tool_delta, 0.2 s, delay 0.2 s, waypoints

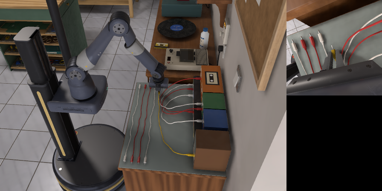R 46 1123 1251, 4 95 30, 99 1 -16, 12. Base. Camera 1154, -3 68 73, 100 5 0

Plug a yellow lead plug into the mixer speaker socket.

R459515412487500540488 B500500500
